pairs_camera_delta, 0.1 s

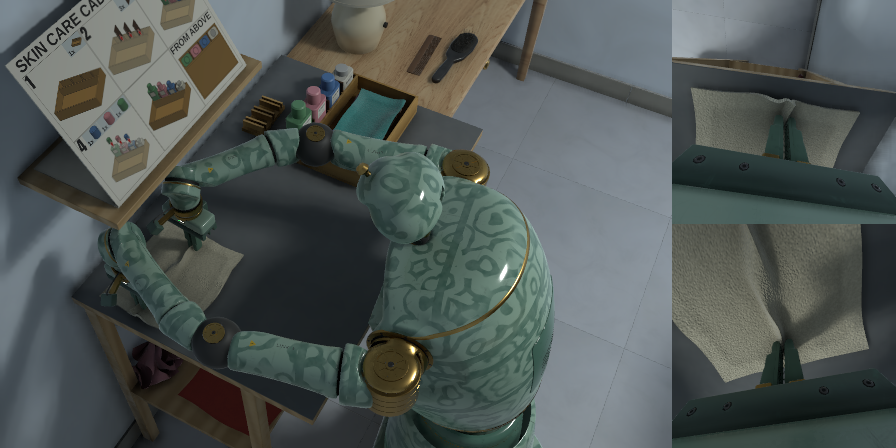R -319 44 1808, -1 61 79, -84 -44 33, 4. L -415 166 1714, -1 60 80, -83 -44 33, 4. Base. Camera 1481, 1 -61 -79

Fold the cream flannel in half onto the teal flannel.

R: position x=-1 y=+0 z=+0 rotation rx=+0.0 ry=-0.1 rz=+0.0 grip=-4 | L: position x=+0 y=+0 z=-1 grip=-4 | base forward=+0 left=+0 turn_left=+0.0
